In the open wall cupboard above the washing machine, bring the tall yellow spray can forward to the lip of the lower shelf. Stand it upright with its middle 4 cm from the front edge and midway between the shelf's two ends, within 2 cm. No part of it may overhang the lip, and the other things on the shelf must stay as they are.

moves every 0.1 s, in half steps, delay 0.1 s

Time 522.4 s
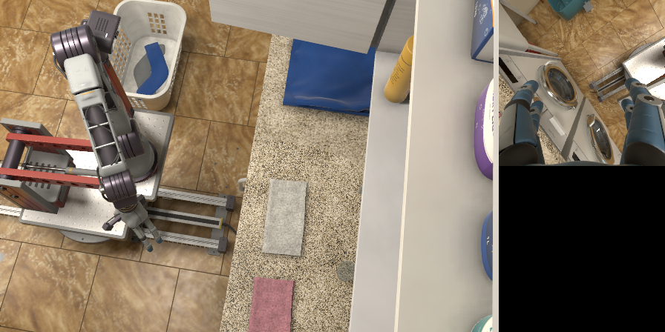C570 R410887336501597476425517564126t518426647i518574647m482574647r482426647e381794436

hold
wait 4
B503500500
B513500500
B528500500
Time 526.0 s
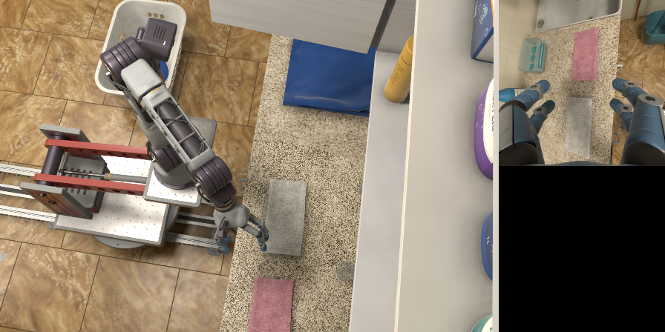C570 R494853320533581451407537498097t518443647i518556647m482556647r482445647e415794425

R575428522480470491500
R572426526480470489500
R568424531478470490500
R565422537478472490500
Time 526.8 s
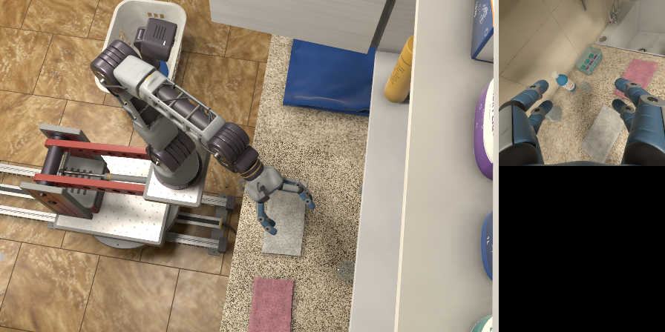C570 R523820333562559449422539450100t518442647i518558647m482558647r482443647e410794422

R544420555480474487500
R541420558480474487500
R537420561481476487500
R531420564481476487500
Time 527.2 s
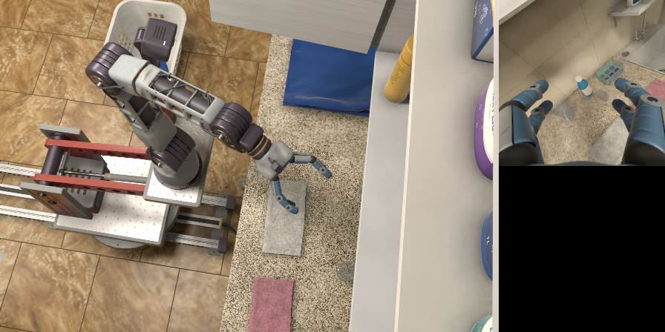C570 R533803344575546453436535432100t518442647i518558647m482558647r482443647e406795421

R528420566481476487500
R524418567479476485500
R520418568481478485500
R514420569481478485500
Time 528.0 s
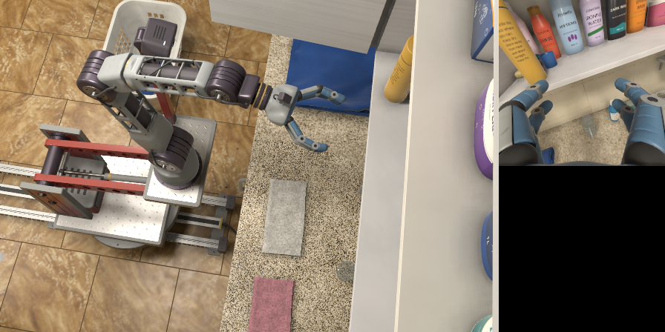C570 R542769373594518471467522408100t518442647i518558647m482558647r482443647e400796416

R514422569481480483500
R525428563479482485500
R538438554478482488500
R555460535480486491500
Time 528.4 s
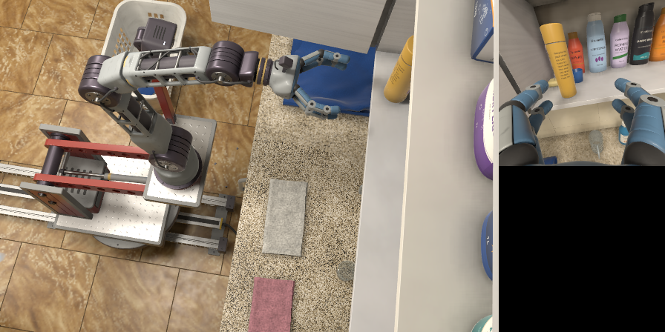C570 R546752387598505482482511402100t518442647i518558647m482558647r482443647e401795412

R562478520484492493500
R554494507489496498500
R535500502494498499500
R516502499
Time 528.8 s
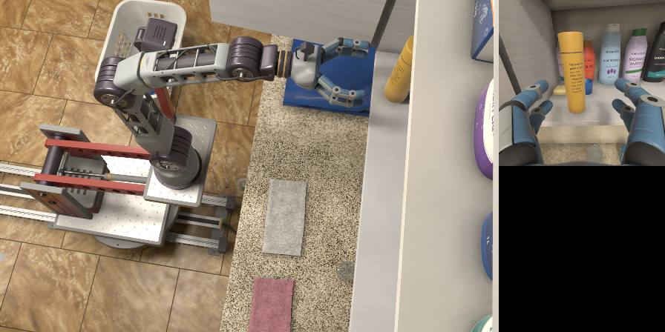C570 R557748390599501487487501401100t518442647i518558647m482558647r482443647e411793409

R506502501
hold
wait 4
R498500500
hold
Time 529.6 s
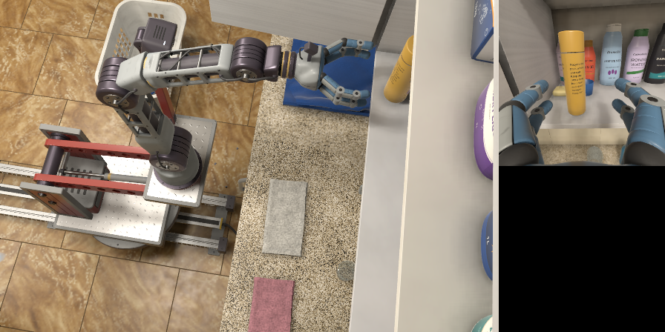C570 R558748390599500487487501401100t518442647i518558647m482558647r482443647e413793409

hold
hold
R506500501t500504500i500496500m500496500r500502500
R515502504498498500500t500508500i500493500m500493500r500506500
R530504507498492500500t500511500i500490500m500490500r500509500
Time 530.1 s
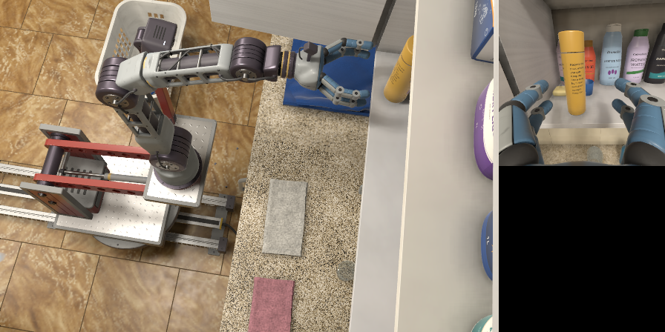C570 R558748390599500487487501401098t518443647i518557647m482557647r482443647e413793409

R542504507500486500500i500495500m500495500r500510500
R560504506500484500500i500495500m500495500r500504500
R566502505500484498500t500497500i500497500m500497500r500503500
R563504503t500498500i500497500m500497500
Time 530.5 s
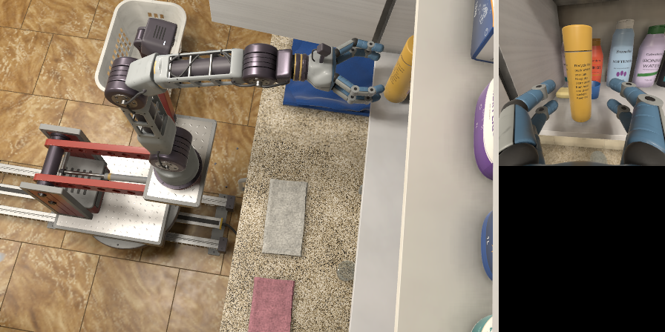C570 R567749392600500495495500400080t518453647i518549646m482549646r482452647e421792408

R551500501500496500500t500501500
R537500502i500494500m500494500r500506500
R526500499t500511500i500483499m500483499r500517499
R512500500t500501500i500501500m500501500r500500499
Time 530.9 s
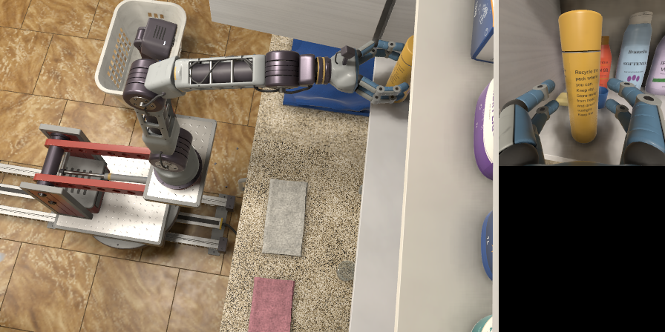C570 R578749392600500499499500400077t518453647i518545646m482545646r482454647e431791406

Ri500505500m500505500r500495500
hold
hold
Rt500501500i500498500m500498500r500502500
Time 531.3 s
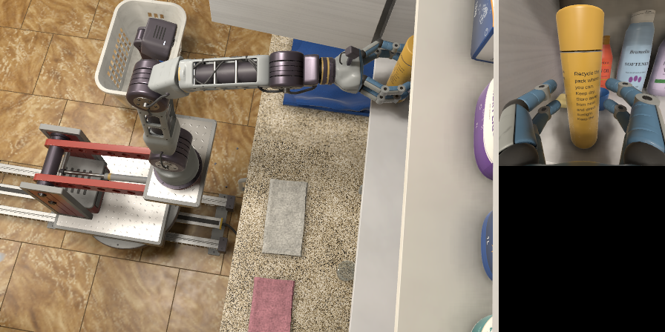C570 R579749392600500499499500400074t518454647i518544646m482544647r482455647e433791406

Rt500505500i500495500m500495500r500505500
hold
Rt500504500i500495500m500495500r500505500
Rt500505500i500495500m500495500r500505500
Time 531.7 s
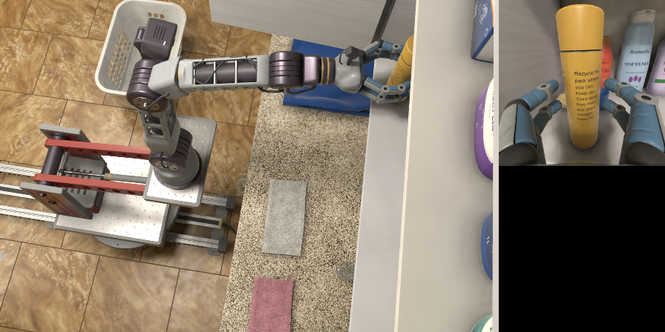C570 R579749392600500499499500400066t518458647i518541646m482541646r482459647e433791406

Rt500505500i500495500m500495500r500505500
Rt500505500i500495500m500495500r500505500
Rt500505500i500495500m500495500r500505500
Rt500505500i500495500m500495500r500505500
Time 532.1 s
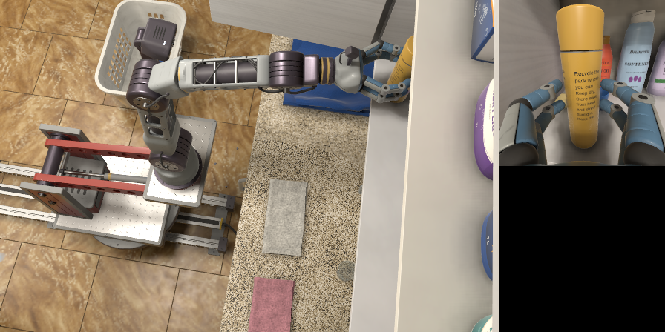C570 R579749392600500499499500400055t518464647i518536646m482536647r482464647e433791406

Rt500506500i500495500m500500501r500505500
Rt500501500i500499500m500501500r500505500
Rt500505499i500494499m500493499r500506499
R502500500t500511497i500483496m500481496r500515496
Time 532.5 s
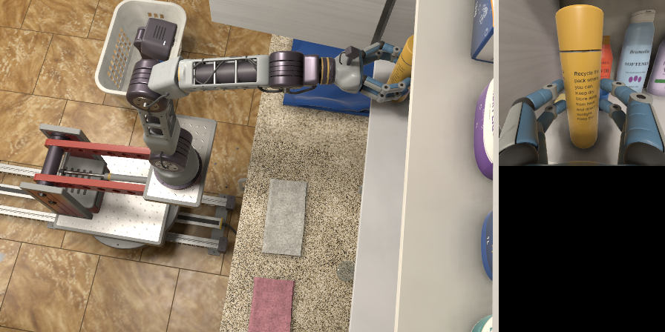C570 R579749392600500499499500400051t518467647i518534647m482535647r482468647e433791406

Rt500518495i500473493m500473493r500524493
R500498500t500518495i500473492m500473492r500525492
R500494500
R500486500
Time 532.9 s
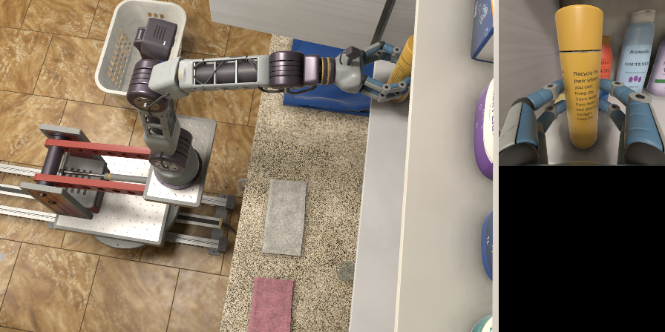C570 R580749392600500499499500400047t518469647i518532646m482532647r482469646e433791406

R500480500
R498478500
R500486500
hold
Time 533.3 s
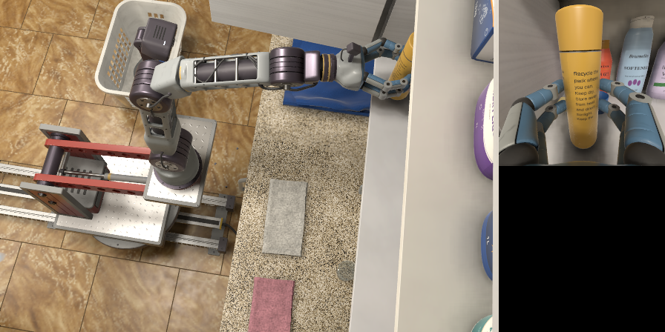C570 R579746392600500499499500400047t518469647i518532646m482532647r482469646e435791406

R500498500
hold
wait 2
R497498492
R495496483
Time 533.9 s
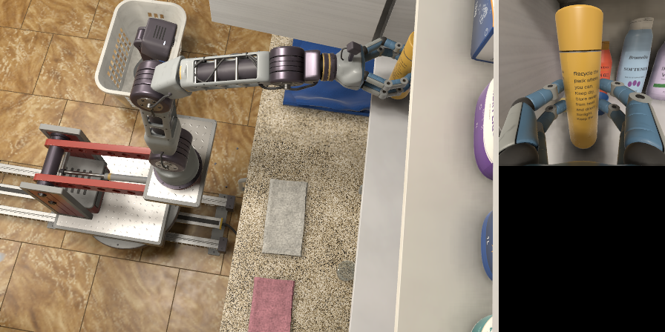C570 R579745392600500499499500400047t518469647i518532646m482532647r482469646e435792406

R490496463
R487496447500502500500
R483494426500506500500
R483494412500508498500
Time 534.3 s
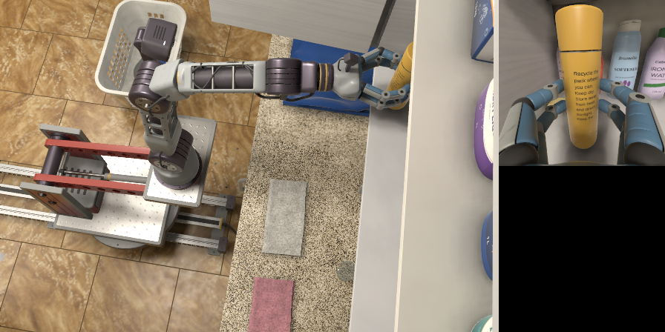C570 R577745383600500498498500400047t518469647i518532646m482532647r482469646e435792405

R481496402500510498500
R481498400500512500500
R482498398500512500500
R484500395500512500500
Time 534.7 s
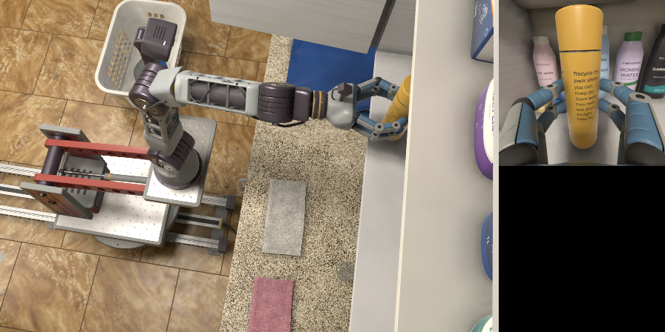C570 R573744363600500491491500400047t518469647i518532646m482532647r482469646e436792404

R484500395500512500500
R482500398500512500500
R485502403500510500500
R486504409
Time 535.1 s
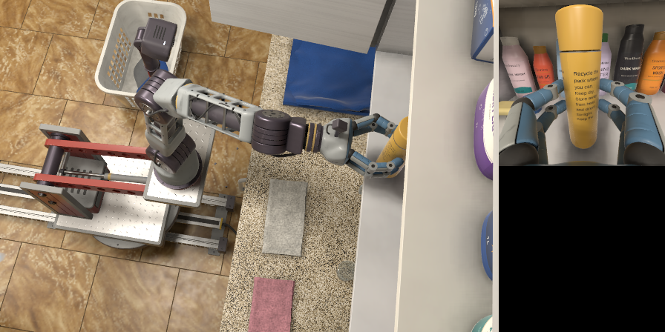C570 R569744341599500484484500401047t518469647i518532646m482532647r482469646e440792399

R489506425
R492510443
R494516467500502498500
R497520482
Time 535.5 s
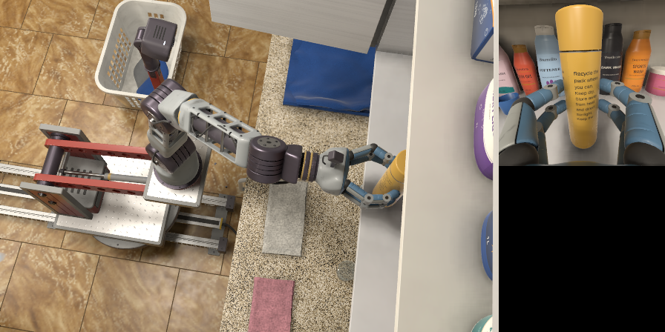C570 R567746327598500482482500402047t518469647i518532646m482532647r482469646e444793393

R499518494
R500514498
R500508502
hold
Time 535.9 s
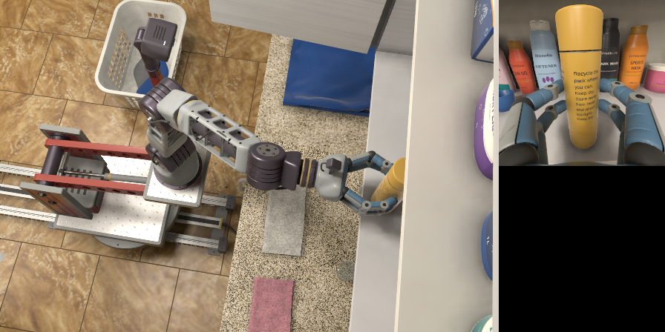C570 R567749325598499481481500402047t518469647i518532646m482532647r482469646e443793394

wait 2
Rt500509498i500487497m500487497r500513497
R500500500t500499500i500499500m500499500r500501500
R500498500i500501500m500501500r500499500
R498498500
R496498501t500499500i500501500m500501500r500499500
R494498501
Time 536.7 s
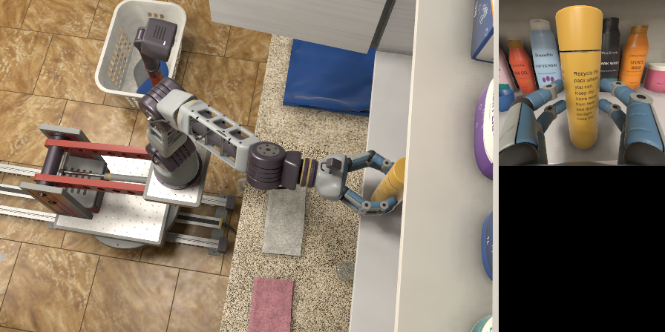C570 R567749325598499481481500402051t518467647i518534647m482534647r482467647e443793394

R490500502t500495500i500504500m500504500r500495500
R482500503t500492500i500508500m500508500r500492500
R467498506t500490500i500511500m500510500r500489500
R453500508t500489500i500512500m500511500r500489500
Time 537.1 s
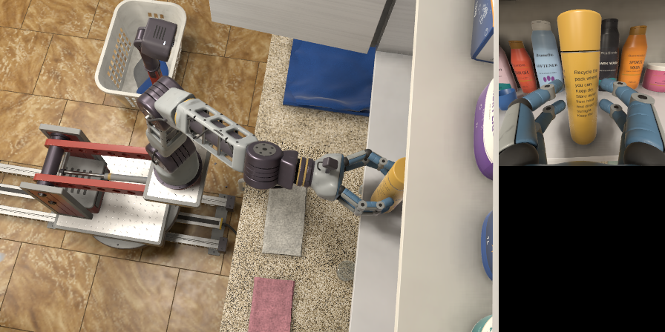C570 R564749326598499481481500402059t518462647i518537647m482537647r482463647e441793395

R433500512t500489500i500512500m500511500r500488500
R421500514t500489500i500511500m500512500r500488500
R414498517t500489500i500511500m500512500r500488500
R416500517t500489500i500511500m500512500r500488500
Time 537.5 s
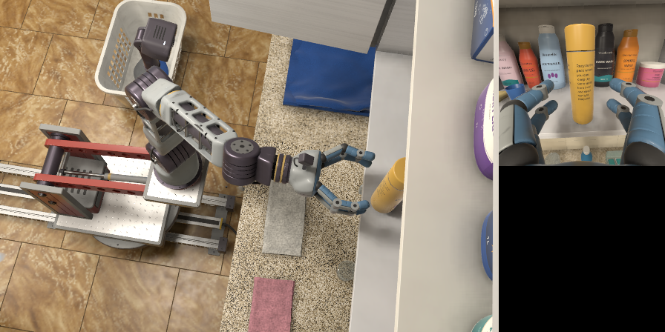C570 R551749328598499481481500402087t518449647i518551647m482551647r482449647e433791403

R425500515t500488500i500512500m500512500r500489500
R441500510t500489500i500510500m500510500r500490500
R463500507
R476500504t500498500
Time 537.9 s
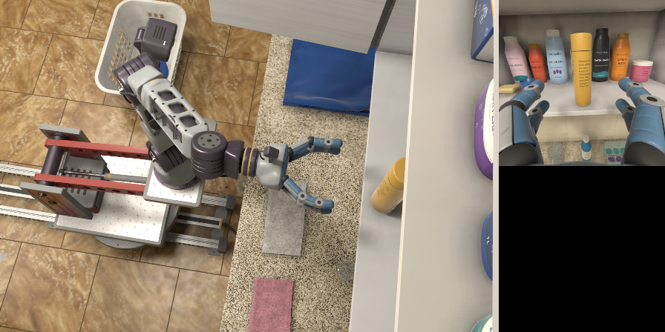C570 R536749331598499481481500402116t518434647i518566647m482566647r482435647e425792412

R488500502
hold
hold
hold
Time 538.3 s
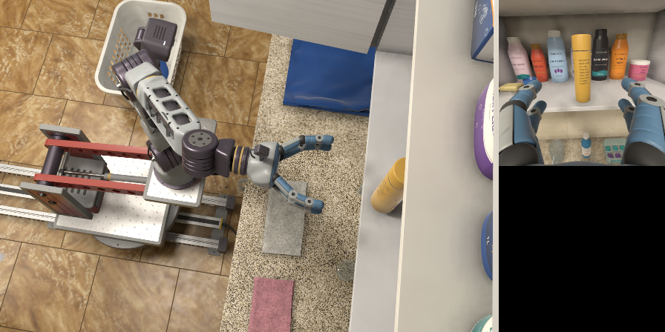C570 R533749332598499481481500402121t518431647i518568647m482568647r482432647e424792414

hold
hold
hold
hold
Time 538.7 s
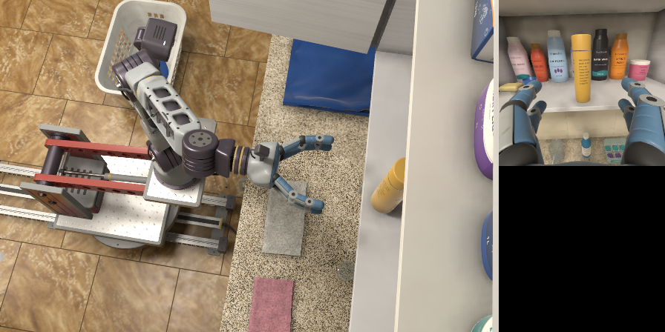C570 R533749332598499481481500402121t518431647i518568647m482568647r482432647e424792414

hold
hold
hold
hold
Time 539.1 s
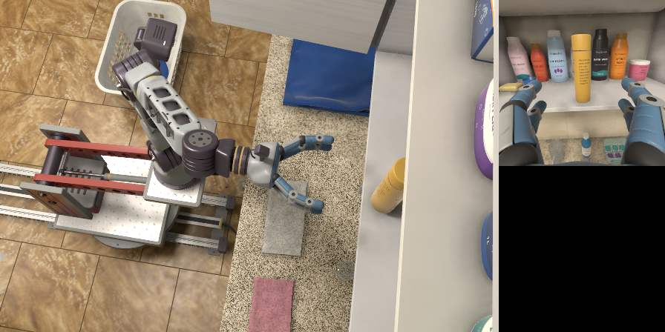C570 R533749332598499481481500402121t518431647i518568647m482568647r482432647e424792414

done
